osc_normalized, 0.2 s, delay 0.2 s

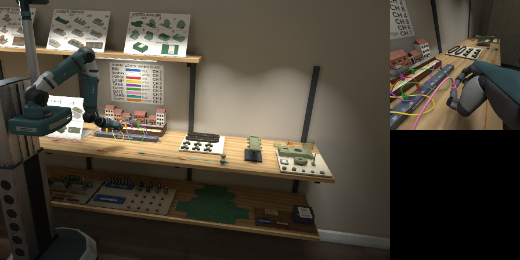R 325 376 122, -8 68 -73, 99 16 4, 1, tips 17 36 106, 19 58 107, 6 46 63. Base. Camera 1079 -1374 822, -12 93 -35, 99 15 4

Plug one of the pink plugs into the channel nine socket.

[0.118, 0.105, 0.024, 0.000, 0.000, -0.014, 1.00, 0.000, 0.000, 0.000, 0.000, 0.000, 0.000, 0.000, 0.000, 0.000, 0.000, 0.000, 0.000]
